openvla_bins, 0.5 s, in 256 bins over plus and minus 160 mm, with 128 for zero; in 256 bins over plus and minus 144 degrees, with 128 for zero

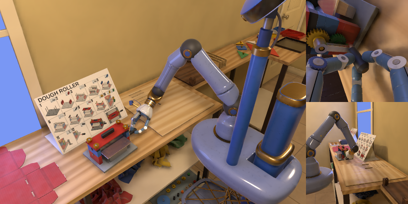R -102 145 1293, -53 83 -20, 43 47 77, 16, tips 0 -13 144, 16 9 145, -15 8 145. Base. Camera 909, -1 -82 -58

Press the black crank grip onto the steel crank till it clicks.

130 127 129 128 128 128 4 128 124 131 141 132 136 116 131 135 128 128 128
